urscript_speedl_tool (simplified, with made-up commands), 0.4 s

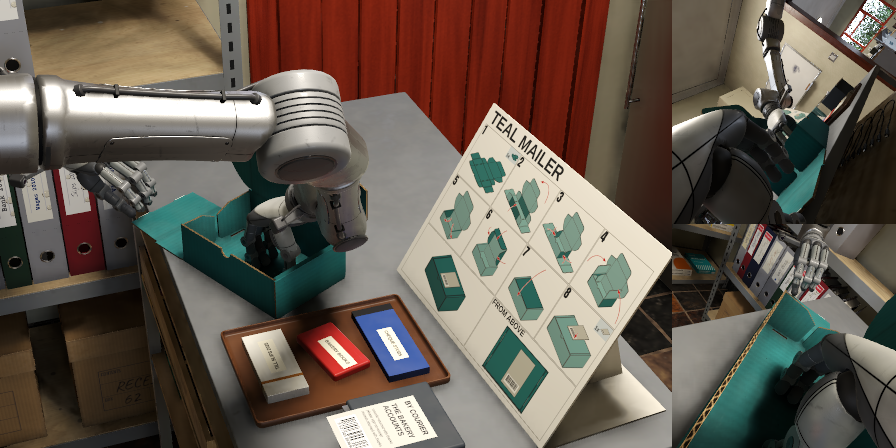R -99 986 1363, 0 100 0, -67 0 74, 46, tips 14 20 134, 25 83 135, 7 82 135, -11 83 132. L -338 976 1527, 67 70 -24, -52 68 52, 40, tips 14 -22 134, 25 -79 135, 6 -79 135, -11 -79 131. Base. Camera 1864, 0 55 83, 100 0 0

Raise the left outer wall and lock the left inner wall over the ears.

right: speedl(in_tool([0.000, -0.001, 0.000, 0.00, 0.00, 0.00]), a=5)
right: rq_move(139)
right: set_thumb([0.000, 0.000, 0.000])
right: set_index([0.000, 0.000, 0.000])
right: set_middle([0.000, 0.000, 0.000])
right: set_ring([0.000, 0.000, 0.000])
left: speedl(in_tool([0.020, -0.024, 0.056, -0.01, -0.01, 0.01]), a=5)
left: rq_move(156)
left: set_thumb([0.000, 0.000, 0.000])
left: set_index([0.000, 0.000, 0.000])
left: set_middle([0.000, 0.000, 0.000])
left: set_ring([0.000, 0.000, 0.000])
set_base([0.000, 0.000, 0.000])
